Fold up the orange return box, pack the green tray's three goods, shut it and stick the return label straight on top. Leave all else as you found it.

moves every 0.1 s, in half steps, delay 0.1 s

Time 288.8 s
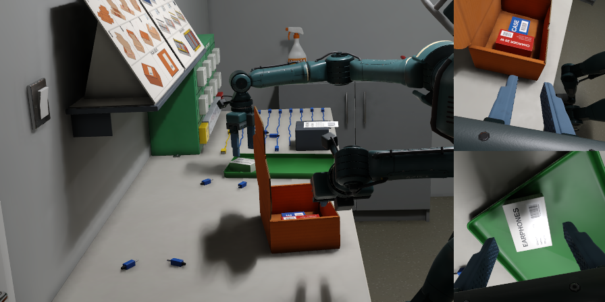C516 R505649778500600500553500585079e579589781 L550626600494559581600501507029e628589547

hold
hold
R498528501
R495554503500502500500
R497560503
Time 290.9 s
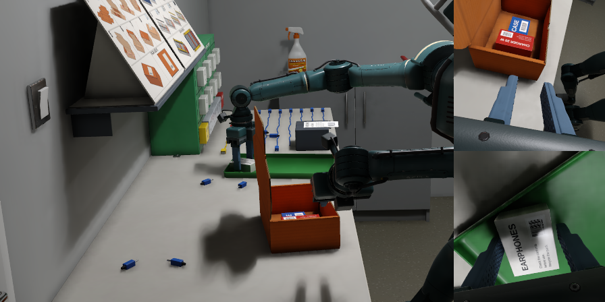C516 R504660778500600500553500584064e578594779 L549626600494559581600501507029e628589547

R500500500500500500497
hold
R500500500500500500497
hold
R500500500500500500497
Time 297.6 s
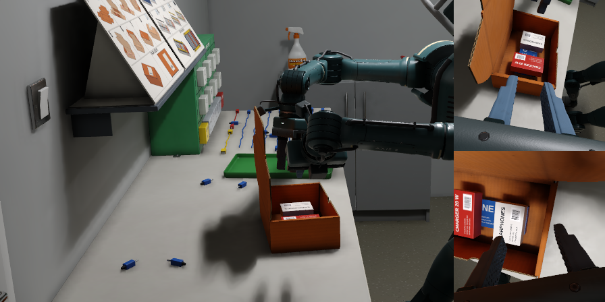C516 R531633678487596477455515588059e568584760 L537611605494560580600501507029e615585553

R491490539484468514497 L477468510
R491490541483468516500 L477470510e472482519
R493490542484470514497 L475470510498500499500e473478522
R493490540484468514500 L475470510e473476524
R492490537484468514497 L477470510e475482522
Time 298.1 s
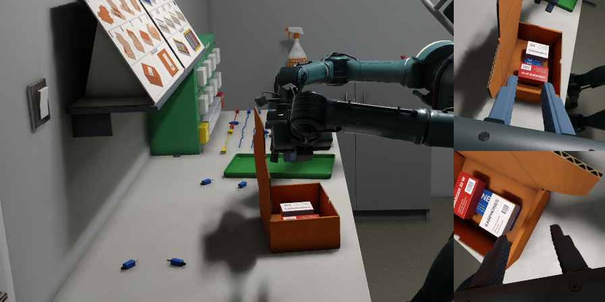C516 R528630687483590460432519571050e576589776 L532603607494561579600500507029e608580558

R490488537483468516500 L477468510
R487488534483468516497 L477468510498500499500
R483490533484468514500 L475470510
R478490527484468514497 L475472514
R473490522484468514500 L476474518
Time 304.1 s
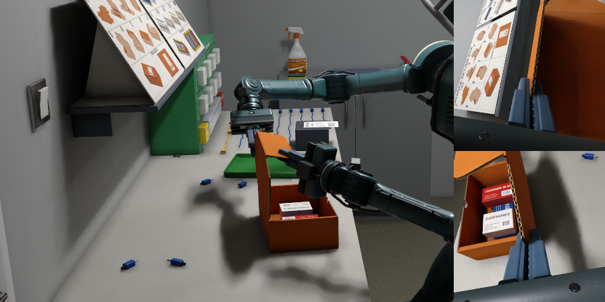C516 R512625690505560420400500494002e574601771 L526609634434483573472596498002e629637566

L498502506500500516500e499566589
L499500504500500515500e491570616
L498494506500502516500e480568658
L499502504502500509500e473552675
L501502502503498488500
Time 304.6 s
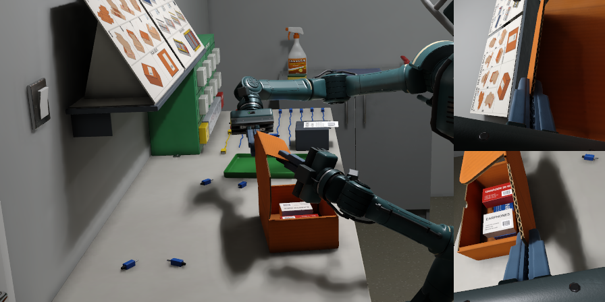C516 R512625690505560420400500494002e574601771 L525609634437475573460591496002e628655593

L501498502504498470500
L502490501504500464500
L502490501502500461500
L499490502503500459500
L499490502503500459510e474480472
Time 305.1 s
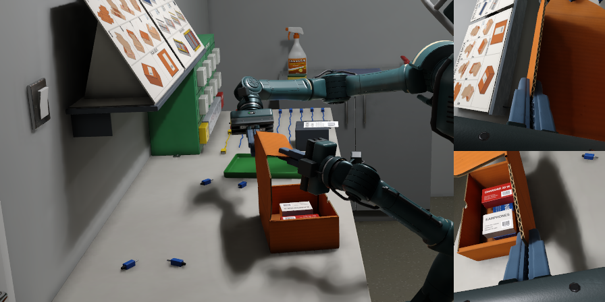C516 R512625690505560420400501494002e574601771 L526608634431491572486599499002e625656599

L499488502503500459507e469476475
L499486502503500459512e465472476
L498486499503500459500
L498488499502500461511
L496488499502500461500
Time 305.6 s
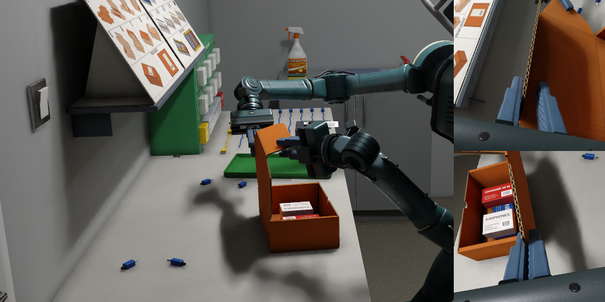C516 R512625690505560420400501494002e574601771 L526605634432514572522597502022e618650592

L499484498503502459500
L504478485503500459500
L512472472502500461500
L516468465502500461500
L514468462502500461500
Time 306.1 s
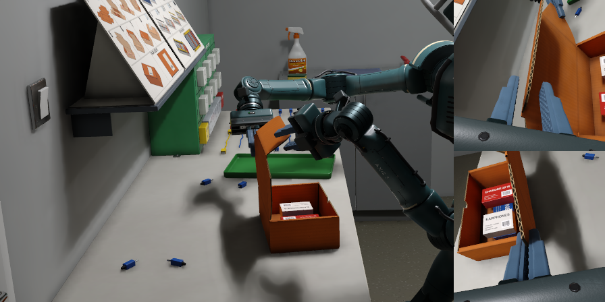C516 R512625690505560420400501494002e574601771 L527600630442535573555583504026e608639586

L510474461502500461500
L507488458504502462500
L497512451504502462500e482464489
L488534445505500460500
L482546443505500460500e493470481
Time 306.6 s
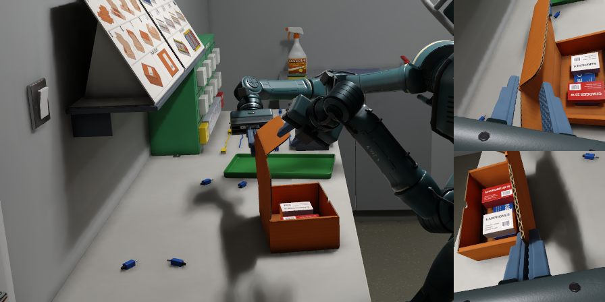C516 R512625690505560420400501494002e574601771 L528596621456550575578562505026e601626580

L481550441505502460500e498462470
L481550441504502462500e496456470
L480552445504500462500e494454478
L480556459504500462500e485460496
L480560476504500462500
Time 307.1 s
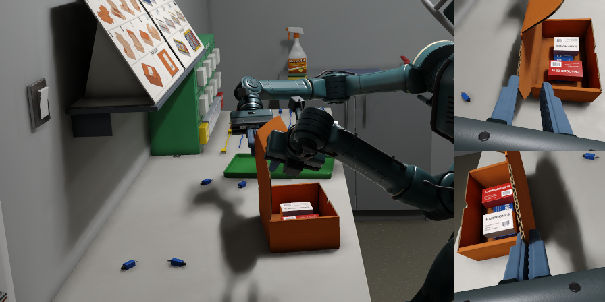C516 R512625690505560420400501494002e574601771 L523610605478559578596527506026e600616574

L478570496504500462500
L478568506504500464500
L485544508502500478500
hold
hold
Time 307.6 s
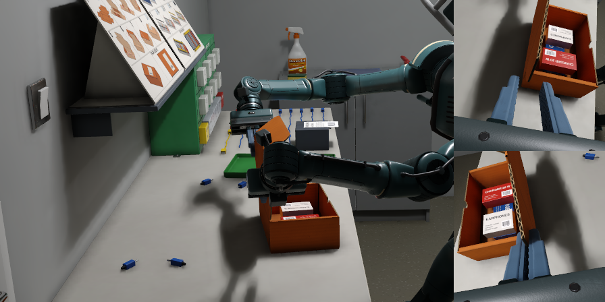C516 R512625690506560420400501494002e574601771 L519624604495560580600500506026e592608580

hold
hold
Le505494489
Le508486479
Le509480475
Le508478477
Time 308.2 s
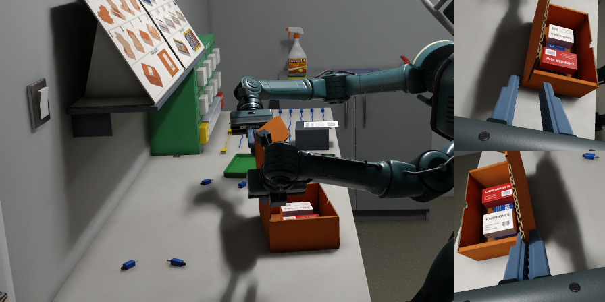C516 R512625690505560420400501494002e574601771 L519624604495560580600500506026e593607578

Le507480481
Le507478481
Le507476483
Le506476485
Le506476487
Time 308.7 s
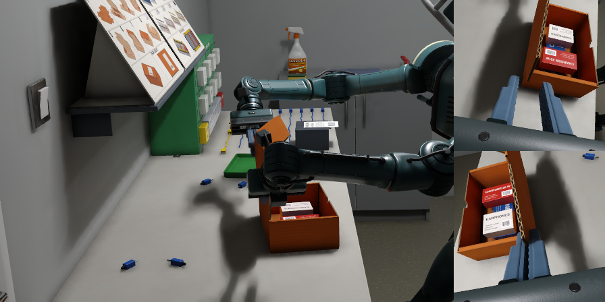C516 R512625690505560420400501494002e574601771 L519624604495560580600500506026e595601573

Le503476488
Le501472490
Le500472492
Le500474494
Le502472494
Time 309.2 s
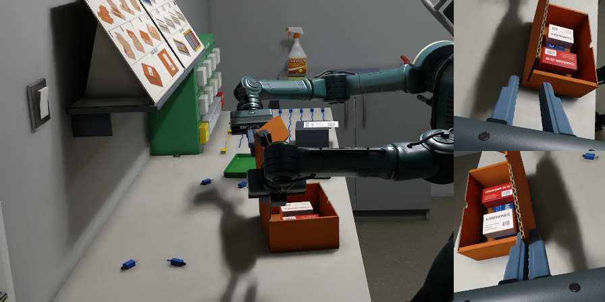C516 R512625690505560420400501494002e574601771 L519624604495560580600500506026e596595570

Le499470496
hold
hold
hold
L499504535500500500497
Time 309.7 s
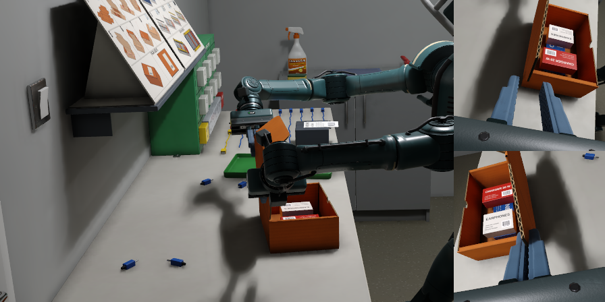C516 R512625690505560420400501494002e574601771 L519624604495560580600500506026e596590569

L495506563
L496506553500500500477
L499502520
hold
hold
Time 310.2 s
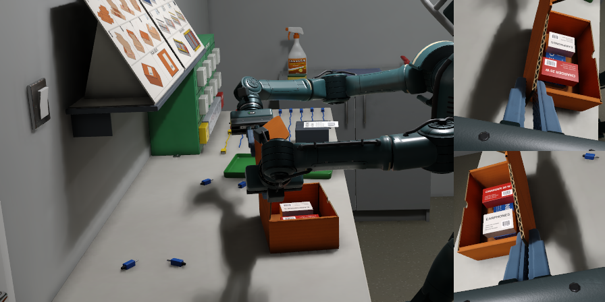C516 R512625690505560420400501494002e574601771 L518625613495560580600500507006e596591569

hold
R502500501500504500500 L502500501500498500500
R506500500500516500500 L506500500500484500500
R511500499501530502500 L510500501500470500500e550494447
R515500498499538502500 L516500502500462500500e564486439
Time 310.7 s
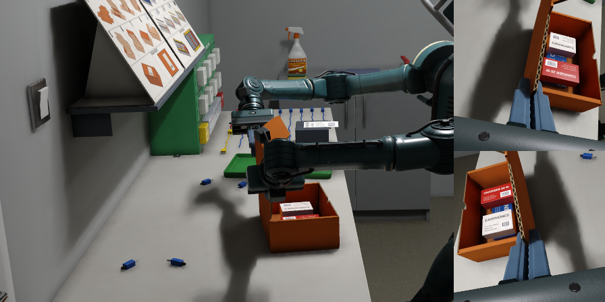C516 R512625690502560420400501498002e575602773 L518625613491560580599500511002e598591567

R515500498500538500500 L515500504500462500500e564488447
R516502496500538500500e528484541 L515500506501460498500
R514502495501540498500 L513500506501462498500
R514502495501540498500 L514500508501460498500
R514502493502538499500 L512500508499462498500
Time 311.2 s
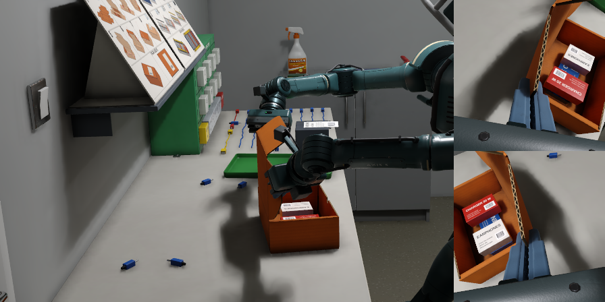C516 R516625689474560424405500533002e583599784 L522625614465560572590500544002e614588554

R512502493502538499500 L512500509499462498500
R513502491501540498500 L512500509499460498500
R513502491501540498500 L511500511501460498500
R511502491501538498500 L509500511501462498500
R507502489501536498500 L507502512501464498500
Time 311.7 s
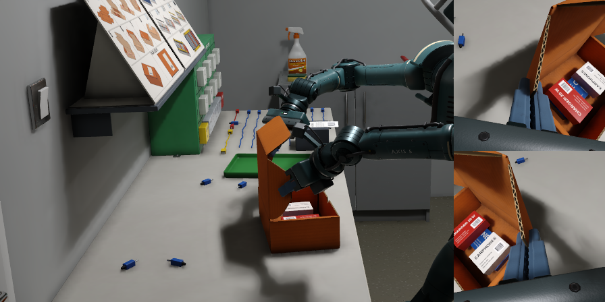C516 R520625687449560438423500564002e584595787 L525625616441560555568500573002e623582550

R507502489501536498500 L509502513501466498500
R505502489501538498500 L508502515501464498500e491504504
R505502489500538500500 L507502514501462498500
R506502487500538500500 L504502516501462498500
R504502486500538500500 L502502515501462498500
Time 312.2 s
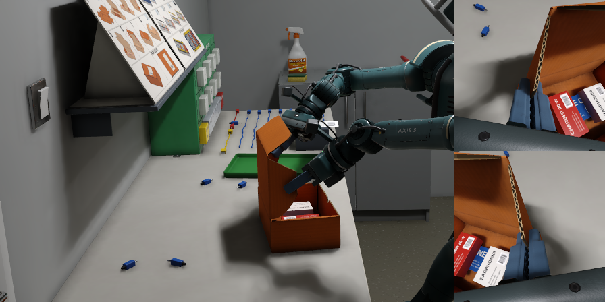C516 R522625684432560458448500585002e579598779 L528625619427560532541500591002e622579550

R504504486499538502500e465506439 L504504516500462500500
R506504487498538506500 L507506514501462504500
R508506488497536510500 L507506514502464509500
R510508486497536512500 L507508514501464511500
R511510489498534516500 L509510513502466515500e454520533
